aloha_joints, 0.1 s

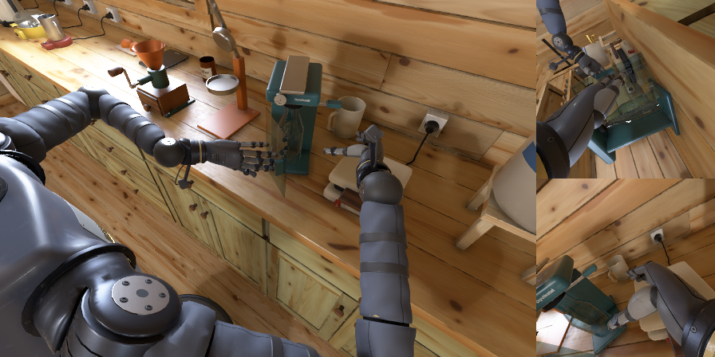R joints 43 60 -34 102 72 -36 73, 638 -249 192, 33 85 -42, 93 -36 0, 96, tips 15 -9 124, 21 104 125, 4 103 126, -12 104 122, -28 103 103. L joints 75 34 -96 126 -5 -57 7, 535 -11 121, 96 4 -29, -4 100 0, 30, tips 56 -104 74, 27 -143 97, 5 -154 102, -17 -145 97, -40 -120 88. Torso joints 704. Camera 116 -396 630, 53 40 -75, 60 -80 0
[1.317, 0.599, -1.674, 2.194, -0.084, -0.994, 0.114, 0.31, 0.056, -0.104, 0.074, 0.027, -0.143, 0.097, 0.005, -0.154, 0.102, -0.017, -0.145, 0.097, -0.040, -0.120, 0.088, 0.749, 1.043, -0.587, 1.777, 1.262, -0.633, 1.269, 1.00, 0.015, -0.009, 0.124, 0.021, 0.104, 0.125, 0.004, 0.103, 0.126, -0.012, 0.104, 0.122, -0.028, 0.103, 0.103, 0.704]

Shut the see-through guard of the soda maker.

[1.339, 0.541, -1.662, 2.056, -0.051, -0.909, 0.113, 0.31, 0.056, -0.104, 0.074, 0.027, -0.143, 0.097, 0.005, -0.154, 0.102, -0.017, -0.145, 0.097, -0.040, -0.123, 0.085, 0.771, 1.072, -0.569, 1.721, 1.433, -0.653, 1.110, 1.00, 0.016, -0.010, 0.124, 0.021, 0.104, 0.125, 0.004, 0.103, 0.126, -0.012, 0.103, 0.122, -0.028, 0.102, 0.104, 0.705]
